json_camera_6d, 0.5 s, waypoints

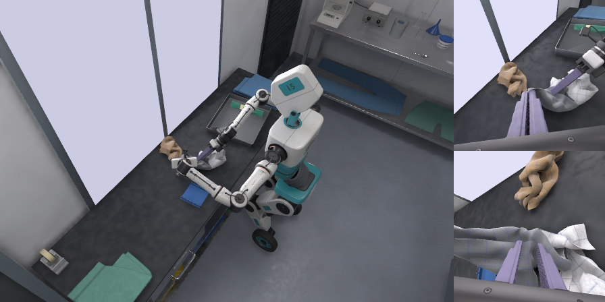R -166 45 1977, -73 60 34, 41 -2 91, 30. L -238 33 1779, -13 -19 97, 99 -7 12, 3. Base. Camera 1639, 6 -62 -78
{"right": {"position": [-0.166, 0.045, 1.977], "rotation": [-0.551, -0.803, 0.227, 0.411, -0.025, 0.911], "gripper": 0.030}, "left": {"position": [-0.238, 0.033, 1.779], "rotation": [-0.049, -0.979, -0.198, 0.990, -0.074, 0.122], "gripper": 0.003}, "base": [0.000, 0.000, 0.000]}

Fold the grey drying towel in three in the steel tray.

{"right": {"position": [-0.134, 0.020, 1.961], "rotation": [-0.554, -0.801, 0.225, 0.409, -0.028, 0.912], "gripper": 0.034}, "left": {"position": [-0.237, 0.016, 1.767], "rotation": [-0.049, -0.978, -0.204, 0.990, -0.075, 0.123], "gripper": 0.005}, "base": [-0.001, 0.000, 0.000]}
